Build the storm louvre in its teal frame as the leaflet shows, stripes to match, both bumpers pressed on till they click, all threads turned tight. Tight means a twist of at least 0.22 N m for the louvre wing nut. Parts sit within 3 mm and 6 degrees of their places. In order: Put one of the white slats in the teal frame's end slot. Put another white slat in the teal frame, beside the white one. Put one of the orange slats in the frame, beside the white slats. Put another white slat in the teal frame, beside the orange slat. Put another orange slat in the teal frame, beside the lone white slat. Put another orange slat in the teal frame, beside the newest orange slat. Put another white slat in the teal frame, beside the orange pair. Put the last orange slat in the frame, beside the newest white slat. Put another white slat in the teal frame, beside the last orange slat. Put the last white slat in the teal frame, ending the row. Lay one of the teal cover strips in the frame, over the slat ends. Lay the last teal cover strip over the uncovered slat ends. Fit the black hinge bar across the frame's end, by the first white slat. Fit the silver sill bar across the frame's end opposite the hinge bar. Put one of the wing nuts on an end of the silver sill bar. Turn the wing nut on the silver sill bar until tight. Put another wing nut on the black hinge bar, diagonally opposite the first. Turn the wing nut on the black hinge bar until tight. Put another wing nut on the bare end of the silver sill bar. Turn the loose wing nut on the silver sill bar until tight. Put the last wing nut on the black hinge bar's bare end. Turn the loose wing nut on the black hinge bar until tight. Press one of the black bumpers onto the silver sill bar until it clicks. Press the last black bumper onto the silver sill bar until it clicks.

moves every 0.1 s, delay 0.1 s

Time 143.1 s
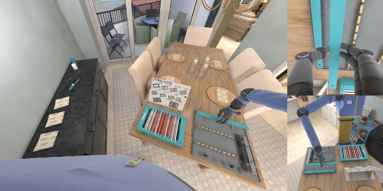C549 R679717356501600500463501407028t500473676i515524678m485524678e683567267

R446500490
R446501489
R446500489e496501509
R447500490
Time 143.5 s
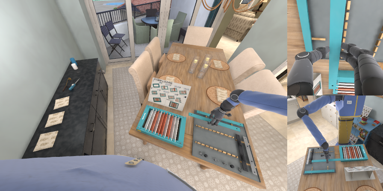C549 R657717351501600500463501407028t500473676i515524678m485524678e683567267

R447499491
R447500489499500500500
R448500490
R447501490e491504517
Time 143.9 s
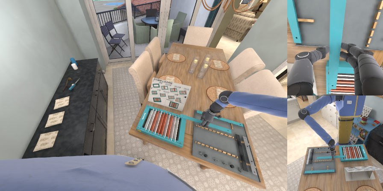C549 R635717348502600500463501407028t500473676i515524678m485524678e681568272

R447501490
R447500490
R447500489
R448500490
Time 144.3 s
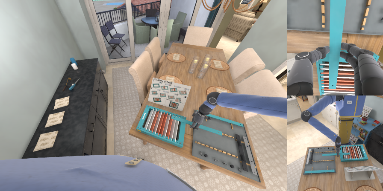C549 R612717343502600500463500407028t500473676i515524678m485524678e676571280

R447500490e483506525
R448500490
R447500490
R446500489
